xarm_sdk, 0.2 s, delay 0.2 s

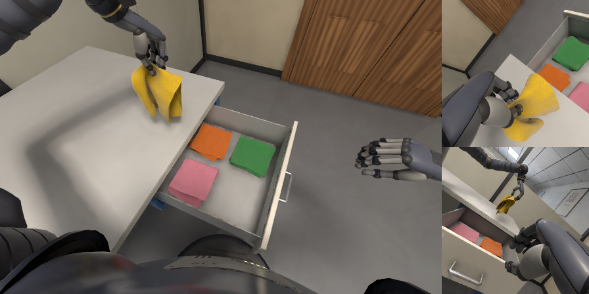R 371 -312 883, 19 62 -77, 23 73 64, 20, tips 15 29 125, 21 64 126, 4 64 125, -12 65 122, -28 67 109. L 515 243 1000, -19 11 -98, -83 51 21, 0, tips 17 -45 122, 21 -61 125, 4 -60 125, -13 -55 122, -28 -57 109. Base. Head 8 56. Camera 121 10 1273, 56 8 -83, 14 -99 0
right.set_servo_cartesian([370.8, -311.9, 882.9, 140.0, -0.1, 162.9])
right.set_gripper_position(180)
right.move_thumb(15.0, 28.8, 124.6)
right.move_index(20.7, 64.3, 125.7)
right.move_middle(4.2, 64.1, 125.0)
right.move_ring(-12.1, 65.3, 121.6)
right.move_little(-27.9, 67.0, 109.4)
left.set_servo_cartesian([514.8, 242.9, 999.9, 167.6, -0.4, -121.7])
left.set_gripper_position(4)
left.move_thumb(17.1, -45.0, 121.6)
left.move_index(20.7, -61.2, 125.4)
left.move_middle(4.1, -59.8, 124.9)
left.move_ring(-13.0, -54.7, 121.7)
left.move_little(-27.9, -56.9, 109.4)
base.move(0.0, 0.0, 0.0)
head.move(8.0, 55.9)

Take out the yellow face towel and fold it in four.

right.set_servo_cartesian([370.9, -312.2, 882.8, 140.0, -0.1, 162.9])
right.set_gripper_position(176)
right.move_thumb(15.2, 28.8, 124.7)
right.move_index(20.7, 63.8, 125.9)
right.move_middle(4.1, 64.0, 125.1)
right.move_ring(-12.2, 65.9, 121.6)
right.move_little(-27.0, 67.2, 109.4)
left.set_servo_cartesian([534.1, 298.3, 999.5, 166.7, -0.3, -121.2])
left.set_gripper_position(0)
left.move_thumb(19.2, -67.2, 109.4)
left.move_index(19.8, -43.7, 118.3)
left.move_middle(4.0, -52.3, 122.0)
left.move_ring(-13.0, -55.4, 121.6)
left.move_little(-27.8, -57.8, 109.4)
